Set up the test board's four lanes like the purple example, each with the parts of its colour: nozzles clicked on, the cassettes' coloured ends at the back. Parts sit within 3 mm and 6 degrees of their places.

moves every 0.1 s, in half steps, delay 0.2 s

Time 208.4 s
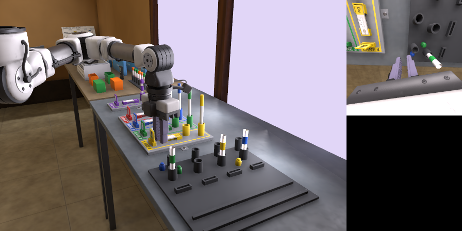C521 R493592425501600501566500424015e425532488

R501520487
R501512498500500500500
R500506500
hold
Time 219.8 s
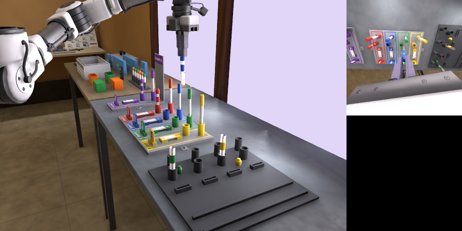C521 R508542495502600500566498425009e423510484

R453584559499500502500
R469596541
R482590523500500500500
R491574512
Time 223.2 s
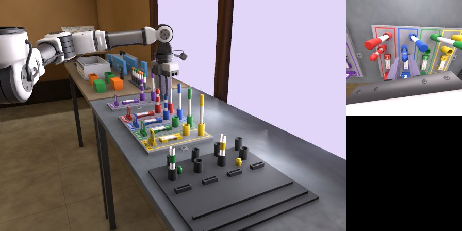C521 R494583513502600500566499425023e406532490

hold
R500488500
R501470498500500500492
R506446491
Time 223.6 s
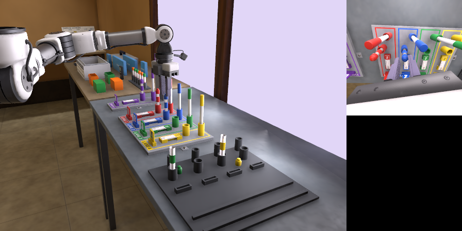C521 R494583513502600500566499425023e406532490

R512430479500502500500
R528428457500504500500
R543440433500506500500
R557460409500508500500
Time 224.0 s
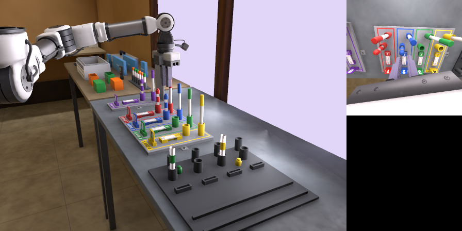C521 R496571510502600500565499424015e407527490

R565478394500508500500
R570496386499508502500
R572506387499510502500
R572514387500510500500
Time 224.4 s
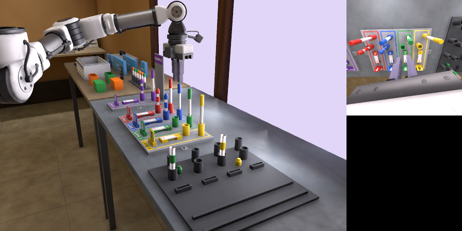C521 R508563490502600500561499421015e416521488

R570520388500510500500
R570526388500510500500
R569530390500510500500
R568536391500508500500
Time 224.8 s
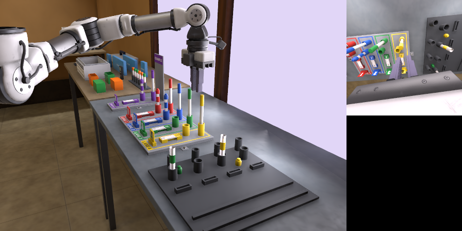C521 R523567466501600500555499417015e432521485

R568542391500508500500
R565550394500510500500
R563560400501510498500
R553572413501508498500
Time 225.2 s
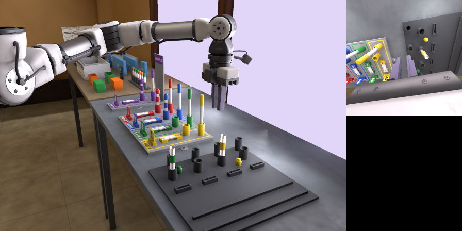C521 R537575443500600500550500413015e451523478

R544580431500506500500
R528578455
R516566476498502499500
R506546491
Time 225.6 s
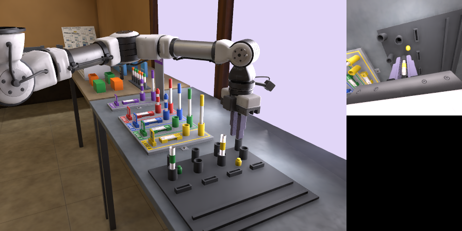C521 R548590427500600501545501411015e465530468

R501528496
R501514498
R500506500
hold
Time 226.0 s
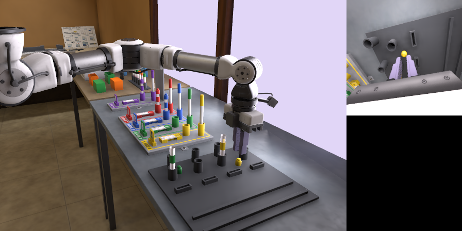C521 R549599425500600500544500410015e468535466

hold
R500500500
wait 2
R500508500
R500516500
R499526502
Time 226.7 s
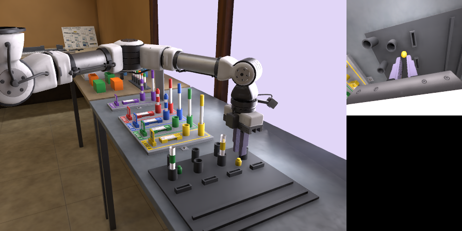C521 R549599425500600500544500410015e468536466

R499530502
R500526500
R501516498
R500508500
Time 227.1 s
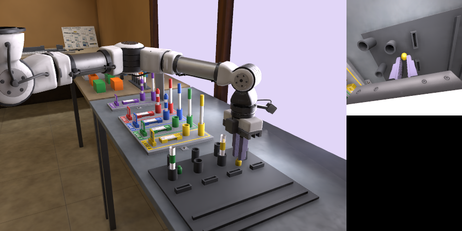C521 R549604425500600500544500410015e468538466

hold
hold
R498506499500500500485
hold
hold
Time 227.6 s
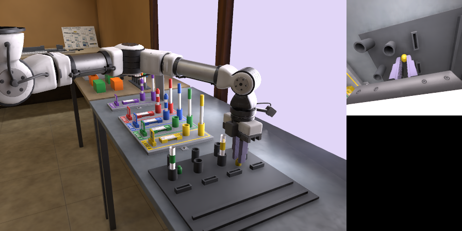C521 R549605425501600500544500410015e468539466

hold
hold
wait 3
R500492500500500500500
R500474500501500498500
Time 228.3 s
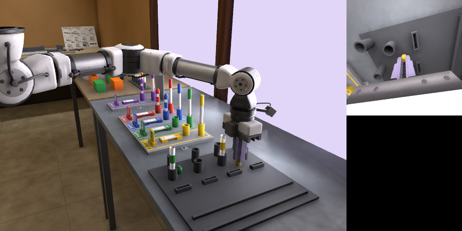C521 R549605425501600500544500410009e468539466

R499446502506500491500
R497424501508500484500
R492408503511502477500e467450524
R483402504515500474500e459450527
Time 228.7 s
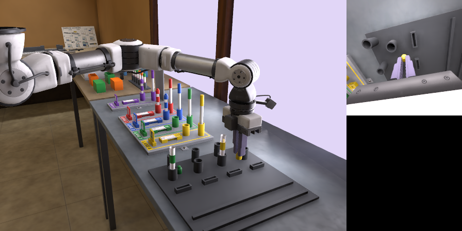C521 R549598425505600503544500410009e467536467

R465414501515500472500e450446530
R451434498514500475500e442454533
R445464498509500482500e448472529
R453488499506500490500
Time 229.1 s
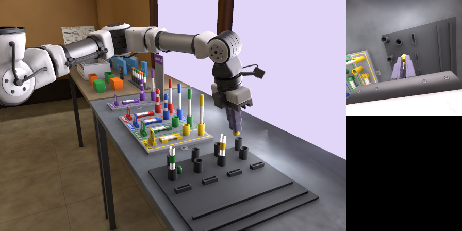C521 R544580425524596512544500410009e459525472

R470506499502500494500
R487512499501500498500
R497512501
R500506500
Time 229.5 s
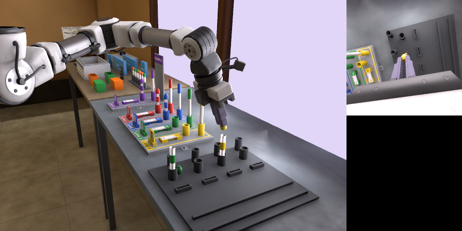C521 R536577425532594516544500410009e450521477

R500502500
hold
hold
R498504499504500489500
R496508499509500478500
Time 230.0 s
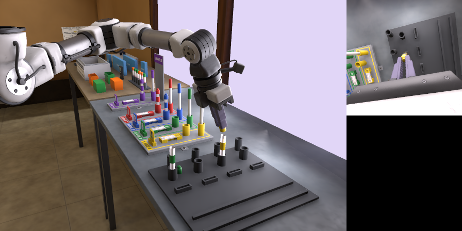C521 R535578425532594516544501410009e450522477

R495510496513500473500
R495512496511500477500
R499512497
R500510500501500496500
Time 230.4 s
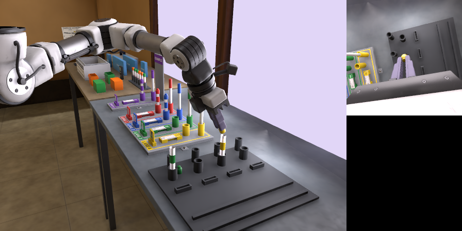C521 R535580425543588521544500410009e448521479

R502506501
R502504501
R505502504498500506500
R507502505496500511500
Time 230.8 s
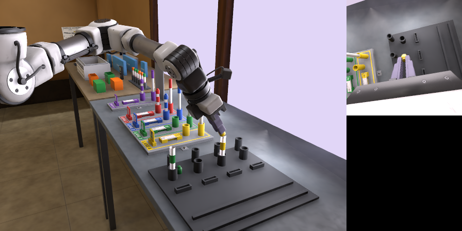C521 R535582424548585523544500410009e447522479

R507500503491500518500
R506500502489500523500
R506500502485500526500
R506500502485500528500
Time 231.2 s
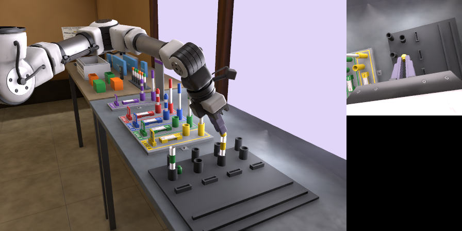C521 R536582425542589520544500410009e449522478

R506500502486500531500
R506502502486502531500
R504502501486500529500
R502504501486500525500
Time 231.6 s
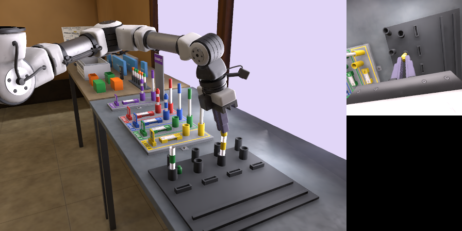C521 R537582426522597511544500410009e453523476

R502504501489500522500
R502504501491500518500
R500504500
R498504499
